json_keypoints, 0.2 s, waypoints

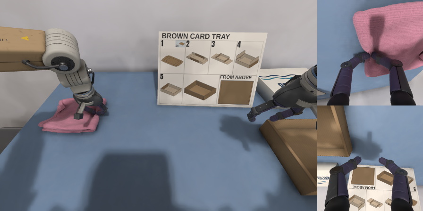R 369 -301 941, 26 1 -97, -2 100 0, 43, tips 0 -30 146, 0 30 147. L 496 257 818, 25 13 -96, 3 99 14, 0, tips 0 10 144, 0 -6 143. Base. Head 0 45. Camera 117 -1 1244, 70 0 -71, 0 -100 0
{"right": {"points": [338.2, -301.5, 1056.6, 369.5, -332.3, 940.5, 368.4, -269.2, 940.7], "thumb": [0.0, -30.2, 146.5], "index": [0.0, 29.6, 147.1]}, "left": {"points": [466.0, 241.0, 932.8, 496.3, 266.8, 819.2, 495.8, 247.0, 816.3], "thumb": [0.0, 9.8, 143.7], "index": [0.0, -6.4, 142.5]}, "base": [0.0, 0.0, 0.000], "head": [0.002, 0.786]}

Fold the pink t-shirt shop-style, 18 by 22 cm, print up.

{"right": {"points": [337.9, -300.7, 1056.9, 369.2, -331.5, 940.9, 368.1, -268.3, 941.0], "thumb": [0.0, -29.9, 146.4], "index": [0.0, 29.2, 147.0]}, "left": {"points": [466.2, 247.5, 952.3, 496.5, 271.7, 838.3, 496.0, 251.9, 835.7], "thumb": [0.0, -16.0, 128.2], "index": [0.0, 27.5, 119.1]}, "base": [0.0, -0.2, 0.000]}
